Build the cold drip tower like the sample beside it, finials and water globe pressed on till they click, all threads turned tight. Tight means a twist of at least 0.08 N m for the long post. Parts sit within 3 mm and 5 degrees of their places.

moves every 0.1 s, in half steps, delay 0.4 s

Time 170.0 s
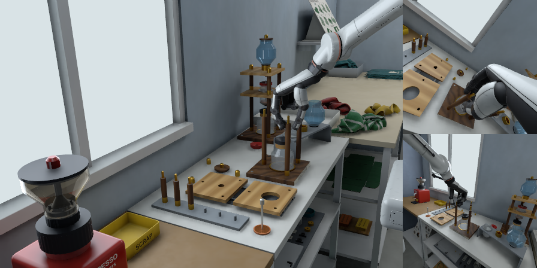C519 R571592558501600500418500557021t521545676i534588678m509588677r486557594l470556584e657477474

R501500502497432500500
R501502502497420500500
R501502502499412498500
R501500502499404498500
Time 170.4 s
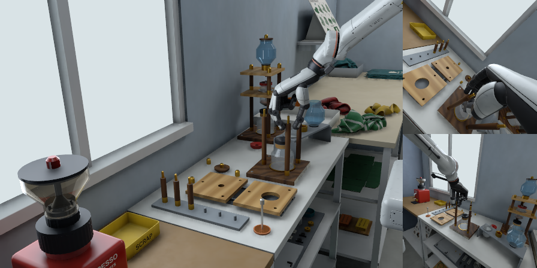C519 R570592559500600501404500526021t521545676i534588678m509588677r486557594l470556584e653476480

R501500502496422498500
R501502502496464498500
R504502499
hold
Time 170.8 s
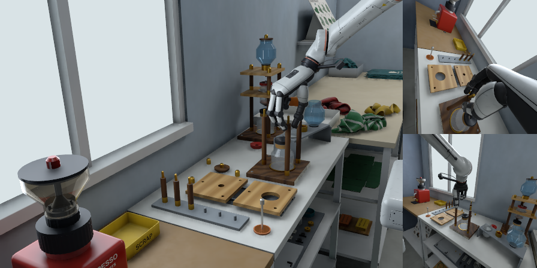C519 R570592559499600502405500468021t521545676i534588678m509588677r486557594l470556584e645478494

hold
hold
R500498500499498498500t500502500i500496500m500498500
Rt500504500i500494500m500496500
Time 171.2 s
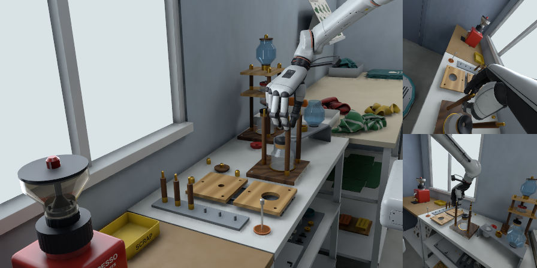C519 R570592559499600500422499437021t521545676i534588678m509588677r486557594l470556584e639481504

R502500499t500504500m500496500
R503500497502502499500t500504500i500494499m500496500
R502500499t500504500i500494499m500496500
R502498499500504500500t500504500i500499500m500496500
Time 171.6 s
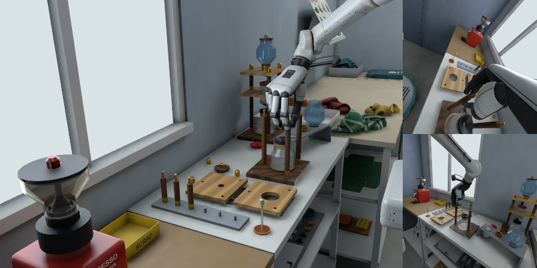C519 R570592559500600500422500437021t521545676i534587678m509588677r486557594l470556584e639482505

R502500499500510500500t500502500i499499500m500499500
R502500499501522502500t501508497i498496498m499497498r500500497l500500498
R502498499501554502500t501513495i498492497m499495497r500500496l501500496
R503498497501584502500t502516495i498491497m499493497r500500496l501501496
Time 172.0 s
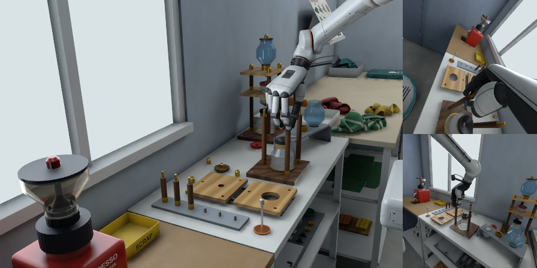C519 R570592559500600500422500438010t521550677i534581678m509582678r486557594l470556584e639482504

R503496497501592502500t502515495m500495498r500500496l501501496
R503496497501584502500t502515495i498491497m500494498r500500496l501501497
R502496499504572502500r500500496l500501497
R500498497504560502500r499501496l500501497
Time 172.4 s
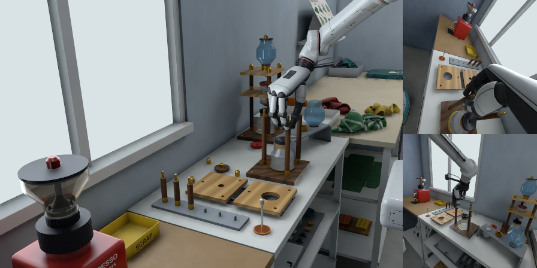C519 R570593559501600499407501464007t521552676i534581678m508581677r486557591l470556581e642480499

R500498497503552500500r499501496l500501497
R502498499502546499500
R502498499503540500500r500501496l500501497
R502498499503534500500
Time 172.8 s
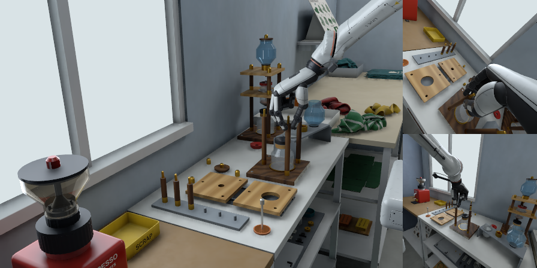C519 R570593559500600499403500524007t521553676i534581678m509581677r486557586l470557577e651477483

R502498499502530499500
R502498499502528499500r500502498
R502498499500526500500
R502498499500524500500
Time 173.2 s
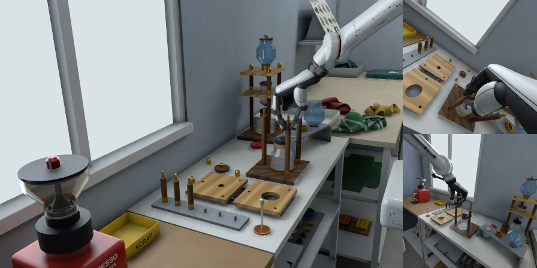C519 R570593558500600499417500555006t521553676i534581678m509581677r486558582l469559574e656476475

R503498500500526500500r499502499
R503498500500528500500
R502498499500530500500
R502498499500532497500
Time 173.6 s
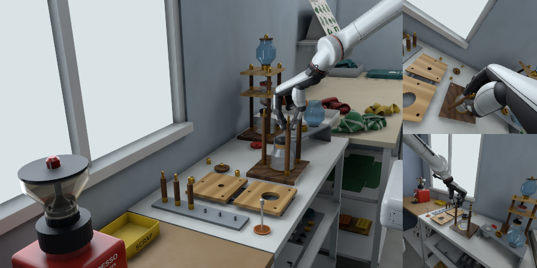C519 R570593558500600500430500572006t521553676i534581678m509581677r486560580l469559573e658477473

R500498500500536497500
R500498500500546500500
R503498500500558500500
R501498502500568500500
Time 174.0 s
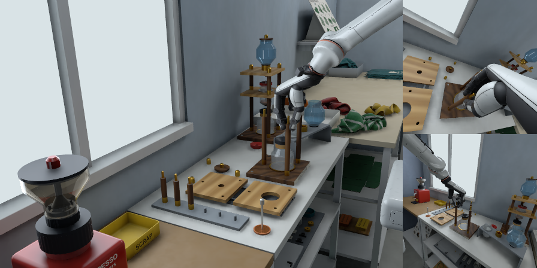C519 R570593558499600500445500583006t521553676i534581678m509581677r485561579l469559572e659477473

R500498500499584498500
R500498500499594498500
R498498501499598498500
R500498500499600498500
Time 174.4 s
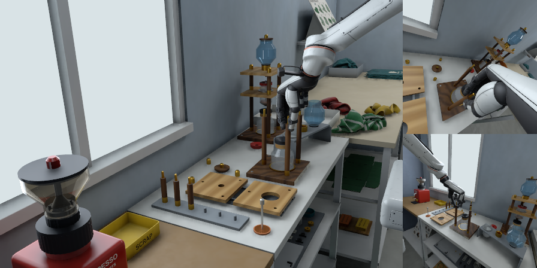C519 R570593558499600500484500599006t521553676i534581678m509581677r485561579l469559572e657476476

R501498502497600497500
R501498502496602498500
R501498502497600500500
R501498502497600500500
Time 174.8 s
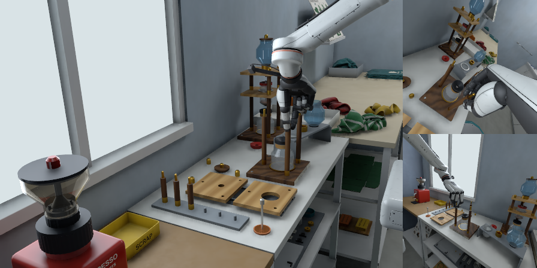C519 R570593558499600501553500585006t521552676i534580678m509580677r485561579l469559572e641478485

R503498503496602501500
R504498502497604503500
R504496502497600503500
R504498502497602503500
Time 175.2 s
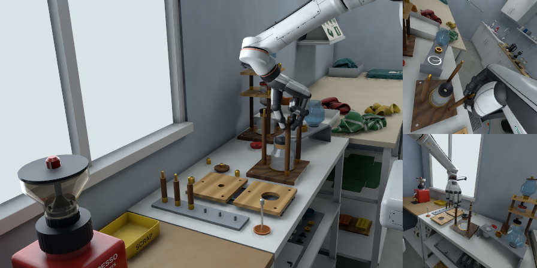C519 R569593559500600502597499523006t521552676i534580678m509580677r485561579l469559572e621484496

R503498500498600504500
R504496502498602504500
R504496502498602504500
R503496500499586506500
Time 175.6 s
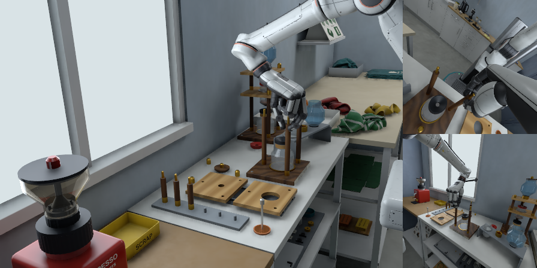C519 R569593559501600501590500456007t521552676i534580678m509580677r485561579l469559572e613492509

R503496500499548506500
hold
hold
R502496499501500504500t503513496i498492497m500496498
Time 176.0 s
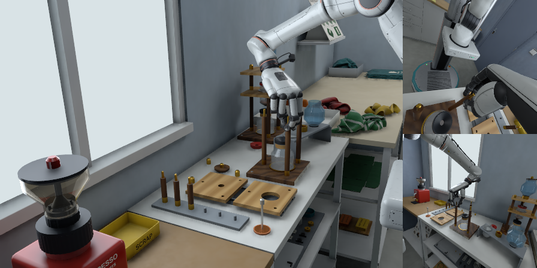C519 R569593559503600500526500403006t520552676i534580678m509580677r485561579l469559572e618494517

R502496499500502503500t501505499i499497499m500498499
Rt500499500i500501500m500501500
R502496499501496502500t500499500m500501500
R502498499501488502500t500499500i500502500m500502500
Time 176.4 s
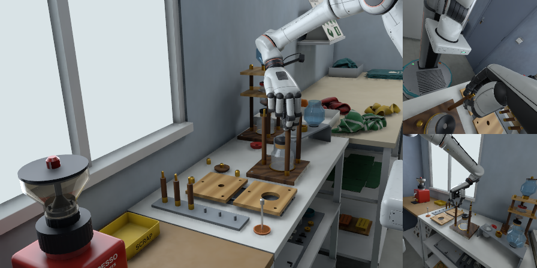C519 R569593559501600500513500401006t520552676i534580678m509580677r485561579l469559572e621492517

R502498499500478500500t500498500i500502500m500502500
R500500500500446500500t500496500i500505500m500505500r500500501l500500501
R500500497502414499500t501495500i500505500m500505500r500499502l500500504
R499500496502400499500t501497500m500504500r500497508l500498504
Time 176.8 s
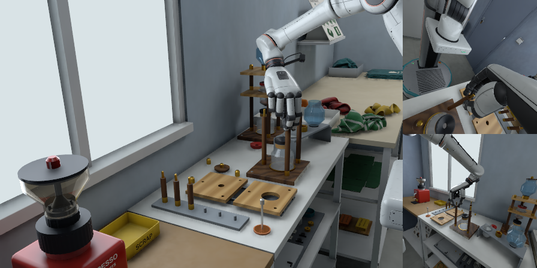C519 R570592559500600500515500401010t520550676i534582678m509582677r485561579l469559572e622492517

R499498496500398497500r500498505l501497508
R500498497502398496500r500498509l501498505
R500498497502398496500r500499507l500501504
R503498497502398499500r500499506l501500502
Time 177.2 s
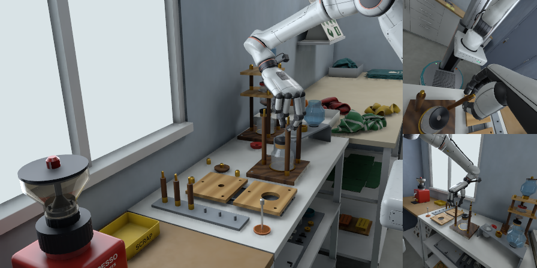C519 R569593559499600500559501420020t521545676i534587678m509587677r486560581l468559575e617493516

R503498497502396499500l501500502
R503498497503398497500
R500498497503398497500r500500501l500499502
R503498497502400499500
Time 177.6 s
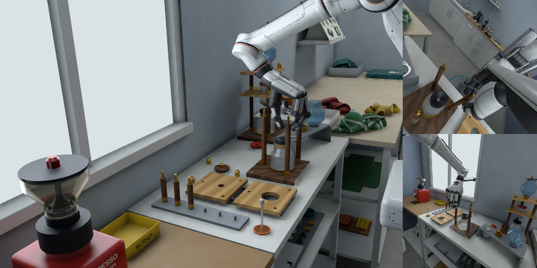C519 R569593559499600499599501485021t521545676i534588678m509588677r486557592l469557581e615491506

R504498499501398502500l501499501
R503498497501398502500l501500501
R505498496501400502500
R506498498501404502500
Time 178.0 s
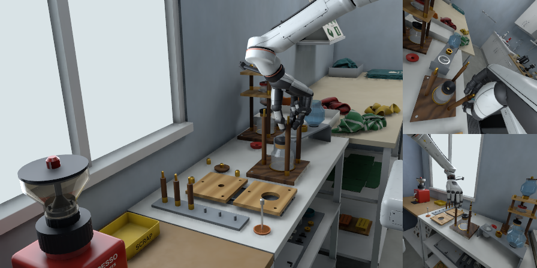C519 R569593559500600499586500551021t521545676i534588678m509588677r486557593l469556583e625483494

R504498499501404502500
R503498497503420503500
R503498497501436504500
R503498500500448503500
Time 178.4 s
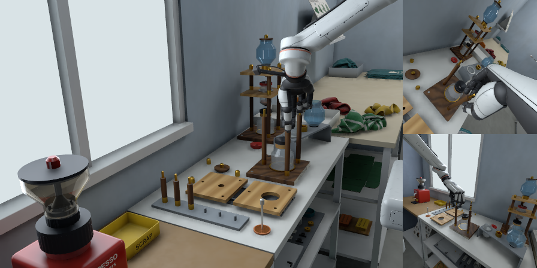C519 R570593558501600499516501599021t521545676i534588678m509588677r486557594l470556585e645477483

R501496502501460502500
R501498502501466502500
R503498500500470503500
R501498502500472503500
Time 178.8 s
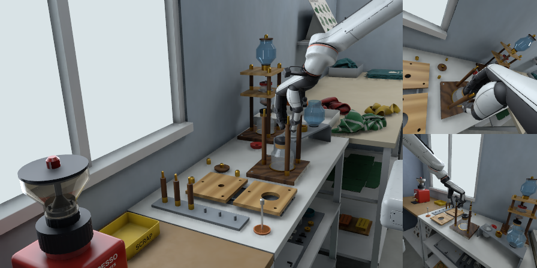C519 R570593558501600499460501592021t521545676i534588678m509588677r486557594l470556585e658477476

R501498502500474503500
R501500502500476503500
R501498502500476500500
R501498502500474500500
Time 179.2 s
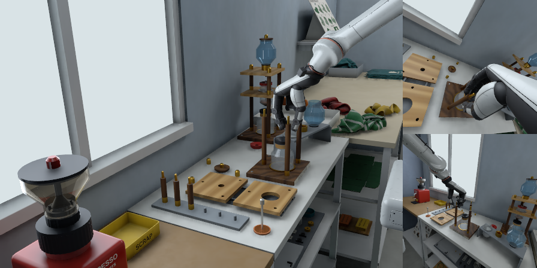C519 R570593558501600500439501580021t521545676i534588678m509588677r486557594l470556585e659477474

R501500502498470501500
R503502500498468501500
R500500500500464500500
R500498500500458500500
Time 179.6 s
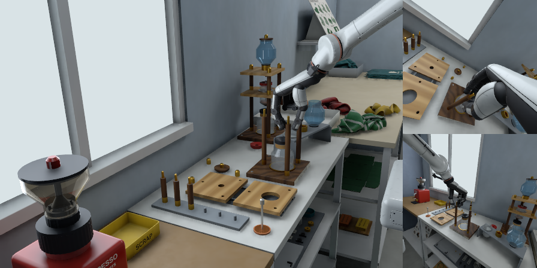C519 R570593559501600500423500564021t521545676i534588678m509588677r486557594l470556585e658477474

R501498502498450501500
R501498502498442501500
R501500502500432500500
R501502502499420498500
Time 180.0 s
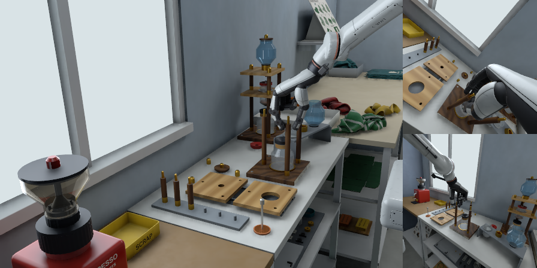C519 R570593559501600500409500541021t521545676i534588678m509588677r486557594l470556585e655476476

R503502503499408498500
R503502503496402498500
R501502502496424498500
R501502502497464497500
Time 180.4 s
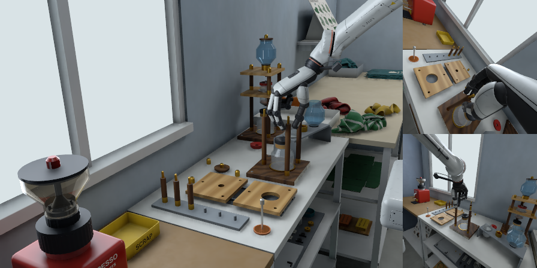C519 R570592559500600501400500495021t521545676i534588678m509588677r486557594l470556585e649477486

hold
R503500497
hold
hold
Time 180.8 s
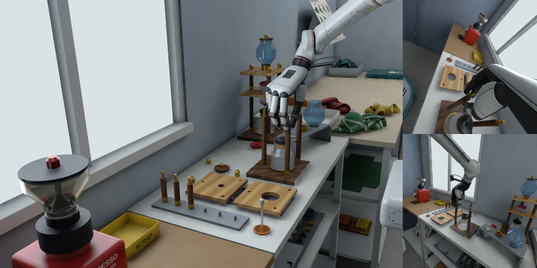C519 R569592560499600501421500438021t521545676i534588678m509588677r486557594l470556585e640481503

R502500499500498500500t500502500i500497500m500498500
Rt500504500i500495500m500496500
Ri500495500
Rt500504501i500494500m500496501
R502498499500502500500t500503501i500494500m500496501
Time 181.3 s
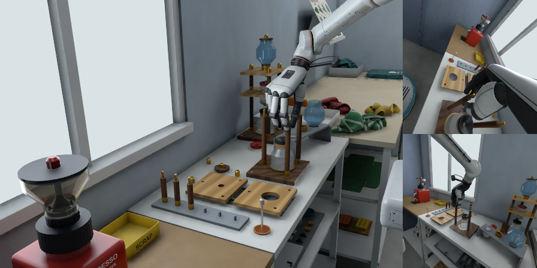C519 R570592559500600500422500438021t521545676i534588678m509588677r486557594l470556585e639482504

R502498499500504500500t500504500i500499499m500495500
R503498500500510500500t500501499m500494499
R503500500500522500500i499501499m500494499
R503498497500554500500t501508498i499494499m500498499r500500499l500500499
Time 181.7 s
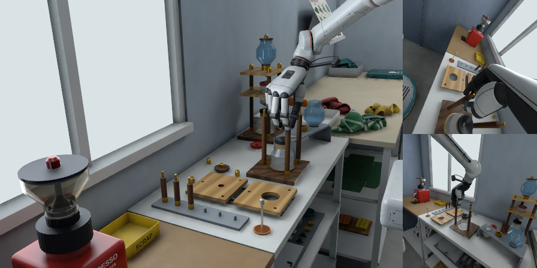C519 R570593559500600500422500437013t521549677i534583678m509584678r486557594l470556585e639482505

R503498495501584502500t501514496i498490498m500497497r500500496l501500496
R505498496501592502500t502520494i498488496m500495496
R505498496501584502500t504519494i498489496m500493496r500500496l501501496
R502498496504574502500r500500496l501501496
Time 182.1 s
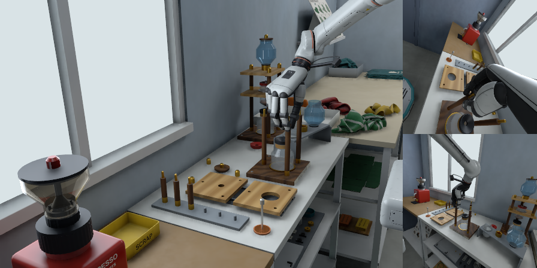C519 R570593559500600500417500444009t521550677i534583678m509579678r486557594l470556585e640481503

R502498496504562502500r500500496
R502498496503552500500t506517495r500501496l500501497
R502498496502546499500r500501496l500501497
R500498497503540500500
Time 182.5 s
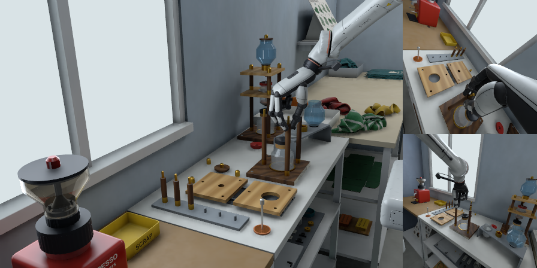C519 R570593559501600498400501506006t519553676i535581678m509579677r486557590l470556581e649477487

R500498497503534500500m499493497r500501496l500501497
R500498497502532499500
R500498497502528499500
R500498497503526500500t506517495i496488496m500495498r499502498l500501498
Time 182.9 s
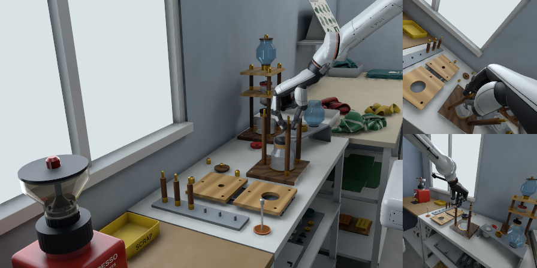C519 R570593559500600499411501546005t519553676i535581678m509579677r486558585l470558576e655476477

R500498497500526500500
R499498498500524500500
R499500498502526499500
R499500498502528499500
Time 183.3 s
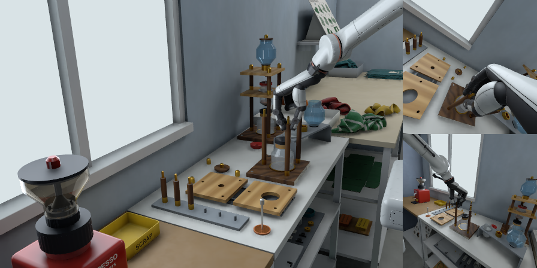C519 R570593559500600499425500566005t519553676i535581678m508577677r486558581l469559573e658477474

R499500498500532500500
R499500498500538500500
R499500498500546497500
R497498500500556497500
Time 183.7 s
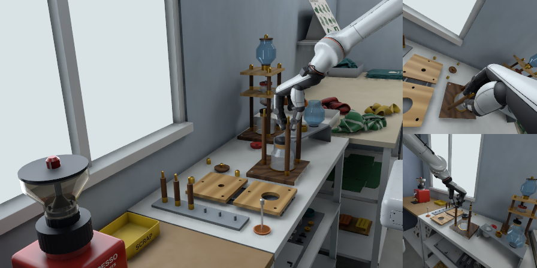C519 R570593559500600500440500580005t520553676i534582679m508577677r486560580l469560572e659477473

R497498500502568499500
R497498500500586500500
R496498501499594498500
R497498503500598497500
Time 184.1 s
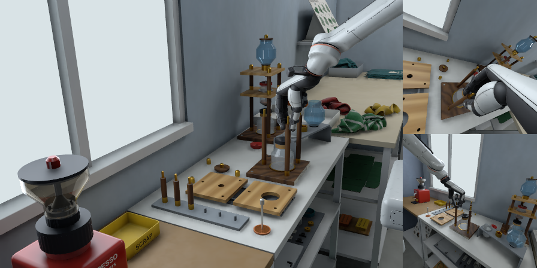C519 R570593558500600499466500594005t520553676i534582679m508577677r486560580l469560572e658477475

R497498503500600497500
R497498503499602498500t507518494i497487495m500497499r500501499
R498498504497600500500
R498498504497602500500
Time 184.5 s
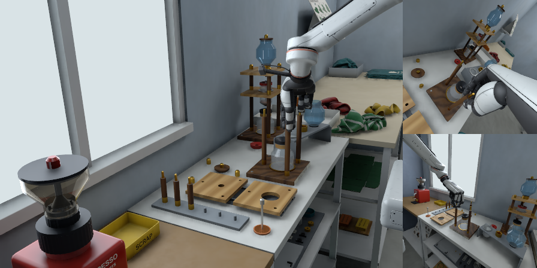C519 R570593558499600500527501596005t520553677i534582679m508577677r486560580l469560572e646477483

R500498503499602498500
R501498504499604498500
R502498506497600500500
R504498505497602503500
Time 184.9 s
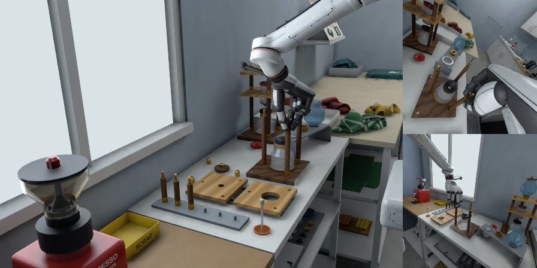C519 R569593558499600501586501550005t520553677i534581679m508577677r486561579l469560572e626482493

R504498505498604501500
R505498503498604501500
R505498503500600503500
R507498502500604503500
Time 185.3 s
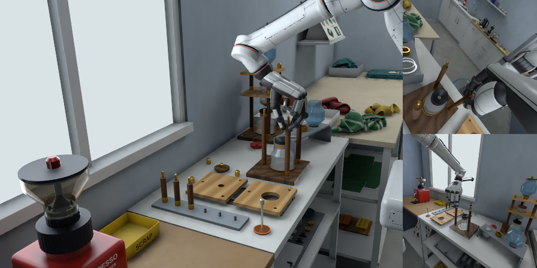C519 R569593559500600501597500476005t521553677i534582679m508577677r486561579l469560572e614491506

R507498502498588504500
R506498501498548504500
hold
hold
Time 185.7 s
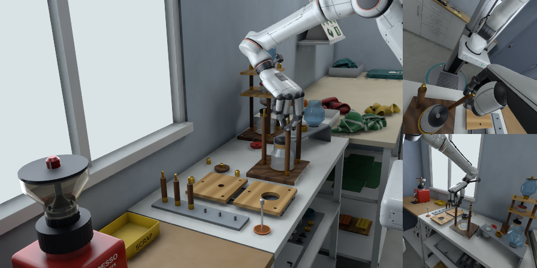C519 R569593559501600501552500414005t521553677i534582679m508577677r486561579l469560572e616494516

Rt505515495i498488496m500498499
R504498499500502500500t502506498i499495498m500499499
Rt500499500i500501500m500501500
R504498499500496500500t500499500
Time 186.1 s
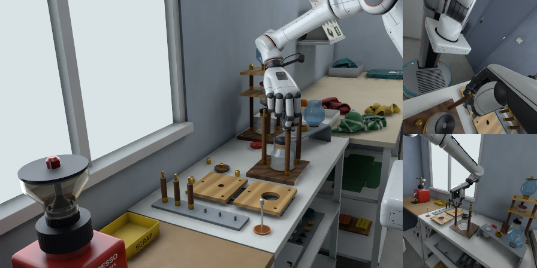C519 R569593559500600500513500401005t521553677i534582679m508577677r486561579l469560572e621492517

R504498499500488500500t500499500i499502500m500502500
R503498500500476500500t501498500i500502500m500502500
R503498500500446500500t501496500i500505500m500505500r500500501l500500501
R500498497500414500500t501494500i500505500m500509501r500496504l500499502
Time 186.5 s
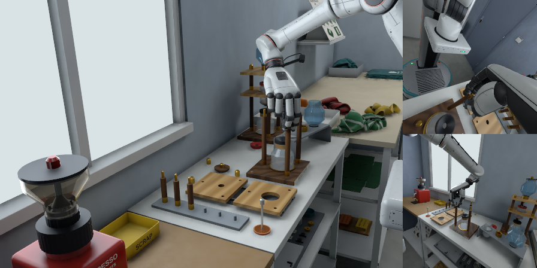C519 R569593559500600500512500401006t520552677i535582678m508577677r486561579l469560572e621492517

R500500497502402499500i500503500m501510501r500497509l501497507
R499500496502398499500t500498500m501506501r500498506l501497509
R499498496502396496500m500501500r500500504l501499506
R500498497502398496500m500498500r500500503l500501504
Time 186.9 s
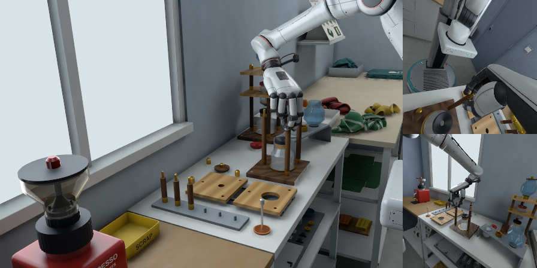C519 R569593559499600500535500406013t521549677i534585679m508581677r486561579l469560572e619493517

R500498497502398499500l501500502
R503498497502400499500r500500503l500500502
R503498497503398497500r500500503
R502498496502396499500r500500503l501499502
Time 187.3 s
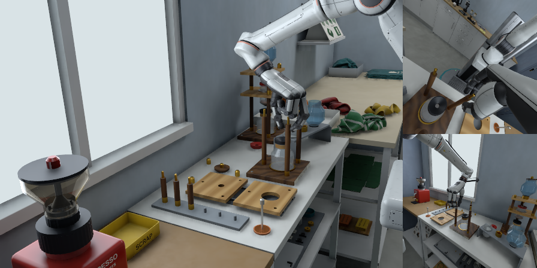C519 R569593559498600500585501448023t521544677i534589679m509590678r486557587l469556580e614492509

R502496496503398500500r500500503l501499501
R503496497503398500500l501499501
R503498497501398502500
R504498499501400502500
